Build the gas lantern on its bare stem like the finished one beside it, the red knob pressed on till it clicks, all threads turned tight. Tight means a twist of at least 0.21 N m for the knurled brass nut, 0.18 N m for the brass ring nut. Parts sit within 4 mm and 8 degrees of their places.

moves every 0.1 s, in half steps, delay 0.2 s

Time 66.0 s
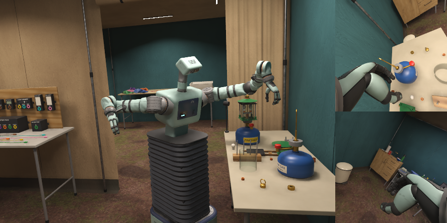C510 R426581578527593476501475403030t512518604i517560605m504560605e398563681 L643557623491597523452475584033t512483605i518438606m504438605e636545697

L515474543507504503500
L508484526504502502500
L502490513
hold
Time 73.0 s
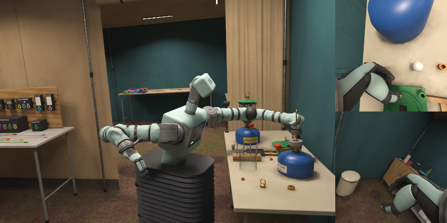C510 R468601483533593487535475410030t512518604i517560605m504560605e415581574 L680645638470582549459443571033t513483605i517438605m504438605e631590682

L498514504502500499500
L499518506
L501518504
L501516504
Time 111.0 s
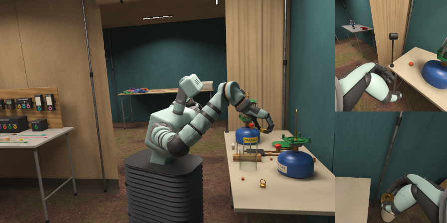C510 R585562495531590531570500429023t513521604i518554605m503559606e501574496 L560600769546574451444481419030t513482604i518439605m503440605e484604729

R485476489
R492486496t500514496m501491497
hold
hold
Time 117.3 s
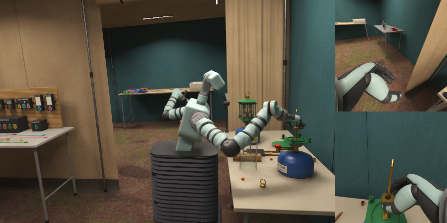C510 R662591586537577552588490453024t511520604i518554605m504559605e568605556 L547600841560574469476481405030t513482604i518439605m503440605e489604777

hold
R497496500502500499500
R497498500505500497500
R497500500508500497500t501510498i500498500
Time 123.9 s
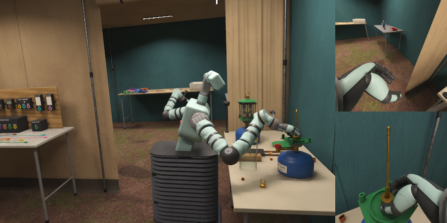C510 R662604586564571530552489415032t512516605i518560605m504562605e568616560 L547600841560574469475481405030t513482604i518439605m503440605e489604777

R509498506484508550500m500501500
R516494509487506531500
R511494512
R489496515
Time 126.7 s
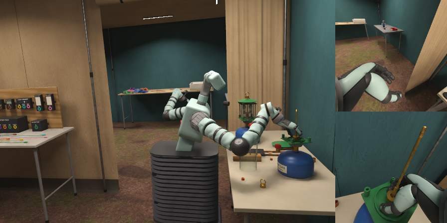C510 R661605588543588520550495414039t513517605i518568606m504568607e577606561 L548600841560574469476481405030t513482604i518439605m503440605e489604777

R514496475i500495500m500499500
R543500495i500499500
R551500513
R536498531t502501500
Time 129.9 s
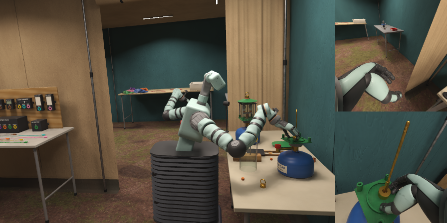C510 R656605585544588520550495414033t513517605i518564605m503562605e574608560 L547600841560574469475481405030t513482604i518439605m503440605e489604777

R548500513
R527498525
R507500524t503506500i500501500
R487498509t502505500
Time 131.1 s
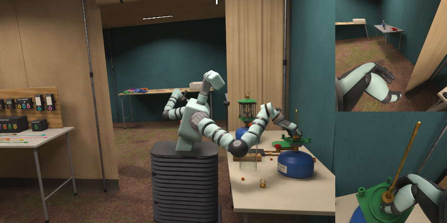C510 R662605587543588520550495414033t513517605i518562605m504562605e579609563 L547600841560574469476481405030t513482604i518439605m503440605e489604777

R514496512
R493498517
R470496509
R453496489
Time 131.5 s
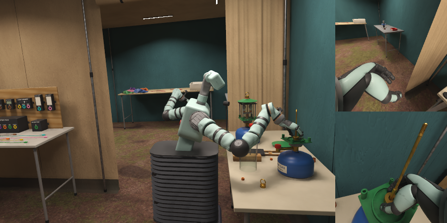C510 R664606589543588520550495414033t512517605i518562605m504563606e581608564 L547600841560574469476481405030t513482604i518439605m503440605e489604777

R457496474m499493499
R481496469i499492499m500495499e479508490
R513496476m500499500e506512505
R543498495i500499500
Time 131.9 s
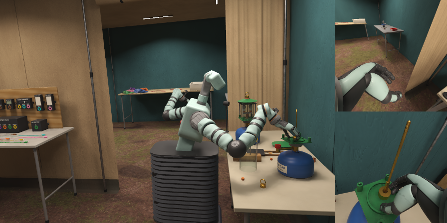C510 R657605585543588520550495414034t512517605i518564606m503562606e574609560 L547600841560574469475481405030t513482604i518439605m503440605e489604777

R551498513m500501500
R538498530t503502500
R514500534t505507500
R480498524
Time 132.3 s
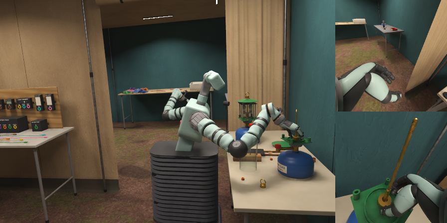C510 R665605586543588520550496414038t509511605i518562605m503562605e582609565 L547600842560574469475481405030t513482604i518439605m503440605e489604777

R454496508t501501500
R445496484
R455496470t499500500m499493499
R480494468i499492499m500494499
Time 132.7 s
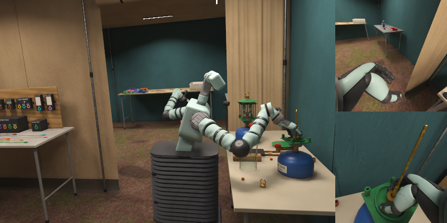C510 R661606589543588520550495414039t513517605i519568606m504568606e578609562 L548600841560574469476481405030t513482604i518439605m503440605e489604777

R514496475i499495500m500498500e505510507
R543500495i500499500m500500499e533510523
R549498515m500501500e544504528
R536498531
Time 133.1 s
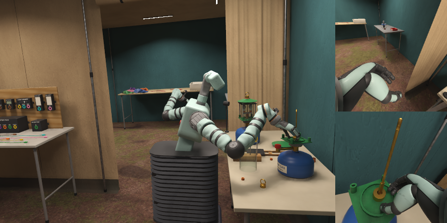C510 R660605583543588520550495414032t512517605i518561605m504561605e578610563 L547600841560574469476481405030t513482604i518439605m503440605e489604777

R516500533t505506500
R482498523t503504499
R454496508t501501500
R445496484
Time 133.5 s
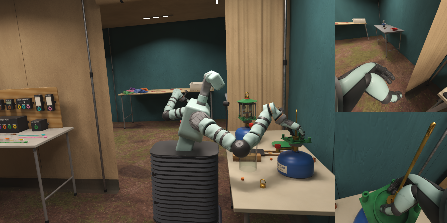C510 R666606589543588520550495414033t513516605i518562605m503562605e582610565 L548600841560574469476481405030t513482604i518439605m503440605e489604777

R456496472m499493498
R481494469i498492499m500495499
R513496476m500499500
R543498495i500499500
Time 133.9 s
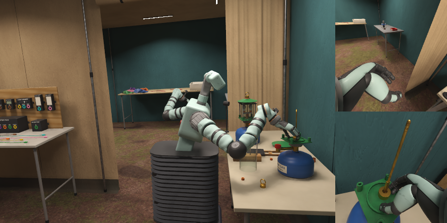C510 R657605585543588520550495414034t513516605i518564606m503562605e575610561 L547600841560574469475481405030t513482604i518439605m503440605e489604777

R551500513
R538498530m500501500
R514500534t503507499e526508521
R480498524
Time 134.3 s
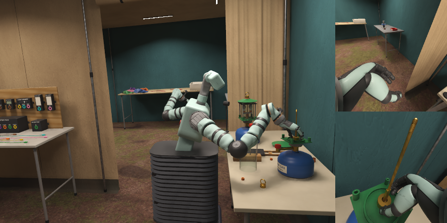C510 R665605585543588520550495414038t511511605i518562605m503562605e582610565 L547600842560574469476481405030t513482604i518439605m503440605e489604777

R453496506t501501500
R445494484
R456496472t500499500m499493498
R481496469i499492499m500495499
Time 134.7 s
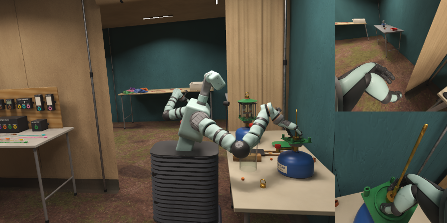C510 R661606588543588520550495414039t513517604i519568606m504568606e578610563 L548600841560574469476481405030t513482604i518439605m503440605e489604777

R514496475i499495499m500499500
R541498493i500499500
R549498515
R536498531
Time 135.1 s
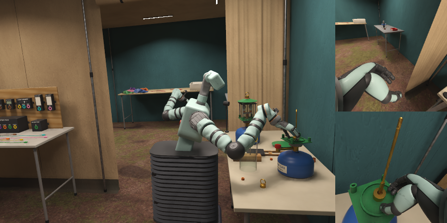C510 R660605583543588520550495414032t513516604i518561605m504561605e578611563 L547600841560574469476481405030t513482604i518439605m503440605e489604777

R516500533t504507500e526508521
R480498524
R454496508t501502500
R445494484
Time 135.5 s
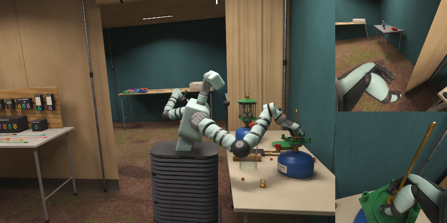C510 R666606589543588520550495414033t513516604i518562605m503562605e583611566 L548600841560574469476481405030t513482604i518439605m503440605e489604777

R455496470t499499500m499493498
R481496469i498492499m500495499
R514496475i499495499m500499500
R543498495i500499500
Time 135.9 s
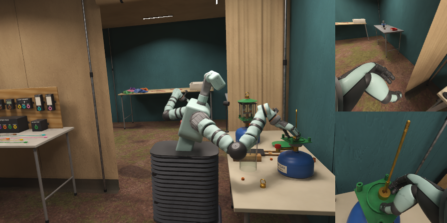C510 R657606585543588520550495414034t513517604i518564606m503562605e575611561 L547600841560574469475481405030t513482604i518439605m503440605e489604777

R549498515
R535498529t502502500i500501500
R513500532t504506500e526508521
R480498524t503505500
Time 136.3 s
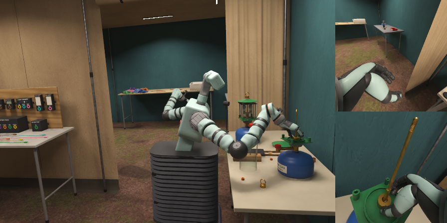C510 R665605586543588520550495414038t510511604i518562605m503562605e582611566 L547600842560574469476481405030t513482604i518439605m503440605e489604777

R456496506t501501500
R448496485
R455496473m499493499
R481496469i499492500m500495499
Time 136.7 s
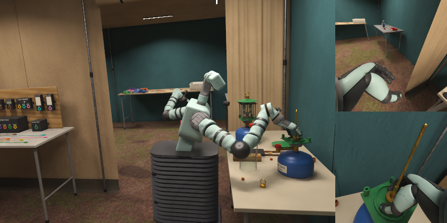C510 R661606588543588520550495414038t513517604i518568606m504568606e579612564 L548600841560574469476481405030t513482604i518439605m503440605e489604777

R514498475m500499500
R543498492i500499500
R551498513
R536498531m500501500
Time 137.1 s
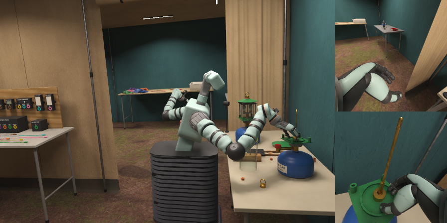C510 R660606583543588520550495414032t513517604i518561605m503561605e578612564 L547600841560574469476481405030t513482604i518439605m503440605e489604777

R514500534t504507500
R480498524t502505500e500508503
R453496506t500502500e476508487
R445496484
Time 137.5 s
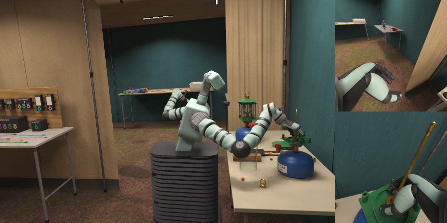C510 R666606589543588520550495414034t513516604i518562605m503562605e583612567 L548600841560574469476481405030t513482604i518439605m503440605e489604777

R455496470t500499500m499492499
R480498468i498493499m500494499
R513498474i499495500m500499500
R544498494i500499500
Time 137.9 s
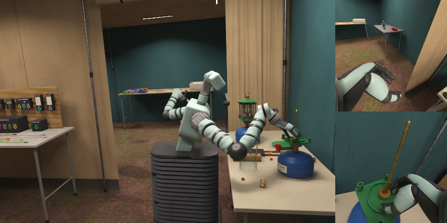C510 R657606585544588520550495414034t513517604i518564605m503562605e576613562 L547600841560574469475481405030t513482604i518439605m503440605e489604777

R548498513
R525498526
R508498526t505507500
R500498514t503506500
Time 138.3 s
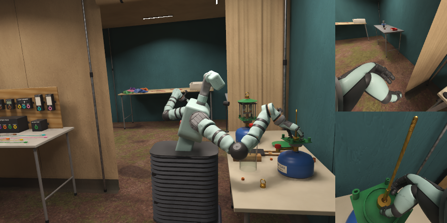C510 R664606585543588520550495414038t510511604i518562605m504562605e582612566 L547600841560574469475481405030t513482604i518439605m503440605e489604777

Rt501502500
hold
Rt499499500
R494496499
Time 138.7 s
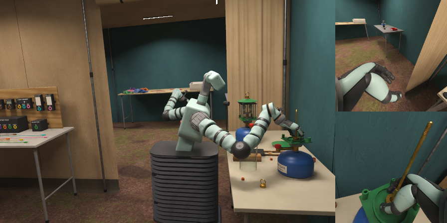C510 R665606588543588520550495414032t513517604i518562605m504562605e583612567 L547600841560574469476481405030t513482604i518439605m503440605e489604777

R487496495
R482498491
R487498495
R493498497
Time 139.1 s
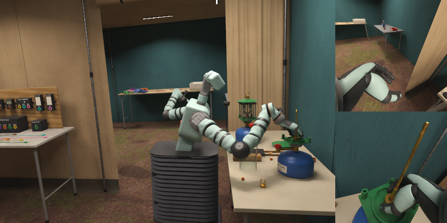C510 R663606587543588520550495414033t513517604i518562605m503562605e581612565 L547600841560574469476481405030t513482604i518439605m503440605e489604777

hold
hold
R498496501494486509500t500499500i500502500m500502500e505498504
R500496500488468518500t500497500i500503500m500503500
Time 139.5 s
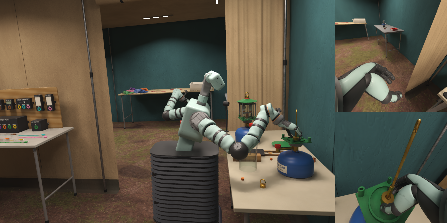C510 R662606586543588520550495414033t513516604i518562605m503562605e580613565 L547600841560574469476481405030t513482604i518439605m503440605e489604777

R500498497489448512500i500503500
R500498497495432503500e482524498
R499496496500426500500
R500496497502426499500
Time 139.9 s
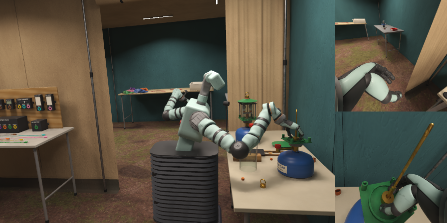C510 R662606587528593525574495433038t513514604i518565605m503564605e579614565 L547600842560574469475481405030t513482604i518439605m503440605e489604777

R502498499499440498500e507512510
R500498500499460498500
R498496501500478500500
R497496500500490500500
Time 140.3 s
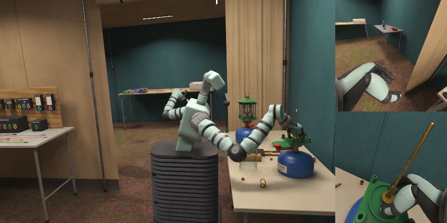C510 R662606586514593535597495476039t512514604i518565605m503565605e579616566 L547600841560574469476481405030t513482604i518439605m503440605e489604777

hold
hold
Rt500504500i500497500m500497500
Rt500506500i500495500m500495500
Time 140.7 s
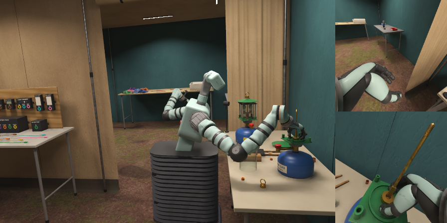C510 R662606586511592536598495483038t512514604i518565605m503565605e580616566 L547600841560574469476481405030t513482604i518439605m503440605e489604777

Ri500495500m500495500
Rt500505500i500495500m500495500
Rt500504500i499500500m500495500
Rt500504500i500501500m500500499
Rt501507499i500494499m500497499
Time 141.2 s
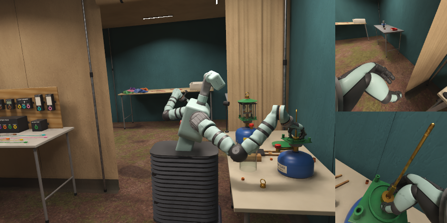C510 R662606586511592536598495483028t513520605i518561606m503559606e580616566 L547600841560574469476481405030t513482604i518439605m503440605e489604777

Rt501515496i500487497m500494498
R498498501500502500500m500493498
R498496501500516500500
R496496501500532500500t502516495i499488497m500493498
R494498502500550500500e494498495
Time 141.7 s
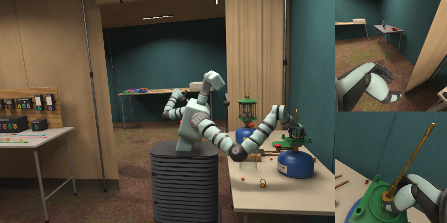C510 R662606586513592536597495478025t512521604i518559605m503559605e579616566 L547600841560574469476481405030t513482604i518439605m503440605e489604777

R494496502500564500500i499488497
R496498501500570500500t506518495i499487497m500491498e508482497
R496498501500572500500t508520494i499485496m500490497
R495498503500572500500t509522493i498484495m501490496
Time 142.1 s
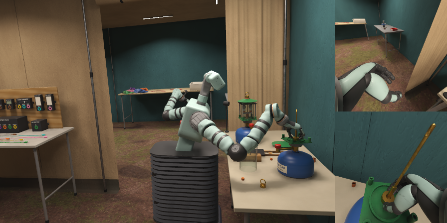C510 R662606587527593527578495438025t508522604i519559605m503559606e579613565 L547600842560574469476481405030t513482604i518439605m503440605e489604777

R497498502500570500500i498484495
R496498501500556500500t510521493
R496496501502540499500t511521493m500490497e518452497
R497496500502524499500
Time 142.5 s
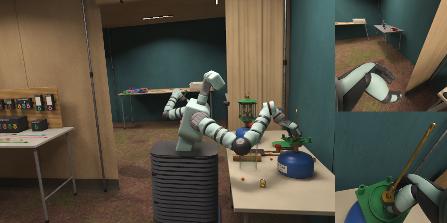C510 R662606587536593511540495408023t507523603i519559605m504559605e585605565 L547600842560574469476481405030t513482604i518439605m503440605e489604777

R497496500500510500500e501474494
R499498498500504500500t512521493m500492497
hold
Rt513522493i497484495
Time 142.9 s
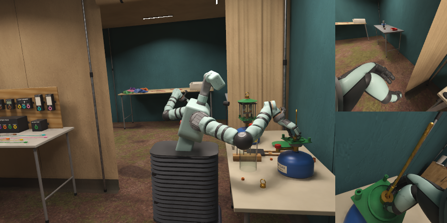C510 R662606587537593507530495405023t508523604i519559605m504557605e585599564 L547600841560574469476481405030t513482604i518439605m503440605e489604777

R500496500
Rt514522493m500493498
Rt511517495i499487496m500495498
Rt504506499i500496499m500498499
Rt500499500i501500500m500501500e499490498
Rt500499500i500501500m500501500
Rt501498500i500502500m500502500
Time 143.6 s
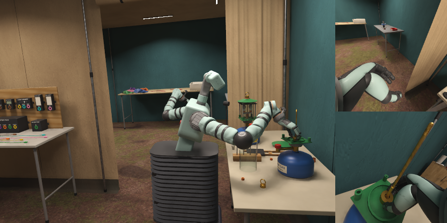C510 R662606587537593507530495405024t507522604i519559605m503558605e585597564 L547600841560574469476481405030t513482604i518439605m503440605e489604777

Rt501498500i500503500m500502500
Rt502494500i500506500m500506500
Rt504492500i499505500m500506500
Rt504495501i499502500m500504500
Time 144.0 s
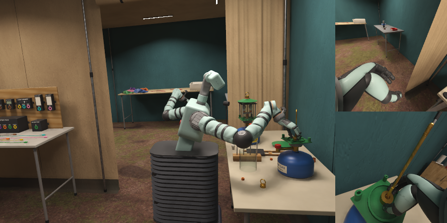C510 R662606587537593507529495405030t507519604i519562606m503560605e585597564 L547600841560574469476481405030t513482604i518439605m503440605e489604777

hold
R497498500500498500500t502500500
R497498500502490496500e487504492
R497496500506478491500t501500500
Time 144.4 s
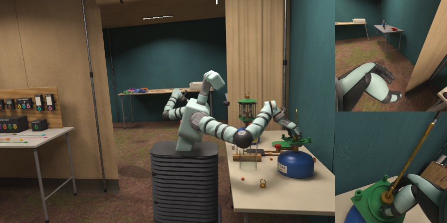C510 R662606587537592507530495405040t511513604i518565606m503565605e585597564 L547600841560574469476481405030t513482604i518439605m503440605e489604777

R498496497509468489500
R497496495511462488500
R497496495510460486500
R498496497509460484500
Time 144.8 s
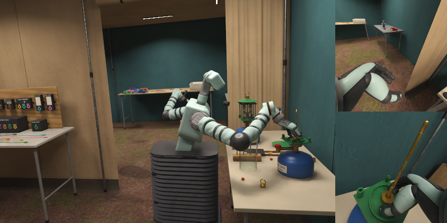C510 R662606587541589519547498412039t512513604i518565606m503565605e577602560 L547600841560574469475481405030t513482604i518439605m503440605e489604777

R499498496510460486500
R499498496508464487500
R499496498506470488500
R499498498506478491500
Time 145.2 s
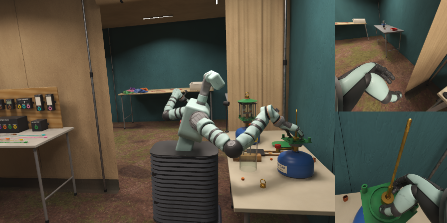C510 R662606586541583538571497430039t512513604i518565606m503565605e569609558 L547600841560574469475481405030t513482604i518439605m503440605e489604777

R497500500504488495500
R498498501502496499500
hold
R498498501
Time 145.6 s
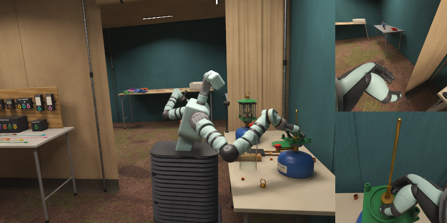C510 R662606586540579546580495440039t512513604i518565606m503565605e567612558 L547600841560574469475481405030t513482604i518439605m503440605e489604777

hold
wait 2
Rt500503500i500497500m500498500
Rt500505500i500494500m500495500
hold
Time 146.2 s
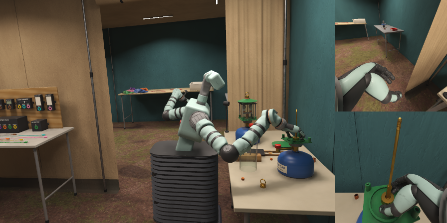C510 R662606586539579546580496440039t512514604i518565606m503565605e567612558 L547600841560574469476481405030t513482604i518439605m503440605e489604777

Rt500504500i500494500m500496500
Rt500504500i500494500m500496500
Rt500504500i500499500m500495500
Rt501500500i500497499m501500500
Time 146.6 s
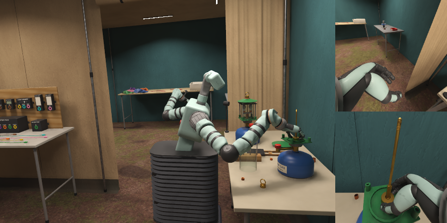C510 R662606586539579546580495440028t513519605i518559606m503559605e567612558 L547600841560574469476481405030t513482604i518439605m503440605e489604777

Rt501513497i499489497m500497499
Rt502524492i499481494m500493497
Rt502524492m500492497
Rt502526491i499482494m501491497
Rt503528489i498483494m501489496
Rt504531487i498481493m501488496
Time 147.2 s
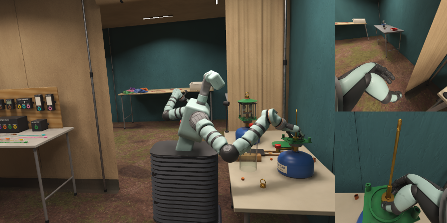C510 R662606586540579546580495440023t513521604i519554605m504559605e567612558 L547600841560574469476481405030t513482604i518439605m503440605e489604777

R497498500500508503500
R497500500500516503500t504533485i499479491m500486495
R496500501501524502500m500485495
R497498502500532500500e514496502
R497498500500536500500t504529488i493485494
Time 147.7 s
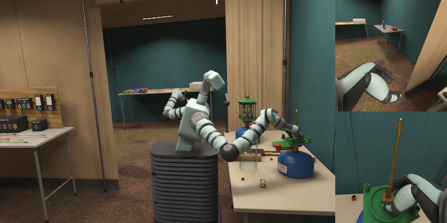C510 R662606587544580541572496431020t512523604i524551604m503560605e567611558 L547600841560574469476481405030t513482604i518439605m503440605e489604777

R497498500501536502500t507531486i495494498m501481492
R497498500501536502500
R496502498500536500500t510530487m501479491
R497502495500530500500t512529487
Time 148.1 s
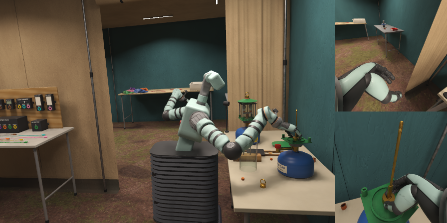C510 R662605587553580528552496415016t507525603i519545603m503562607e572609559 L547600842560574469476480405030t513482604i518439605m503440605e489604777

R497502495500520500500
R497502495500512500500
hold
R498502494500504500500t514529487m501478490
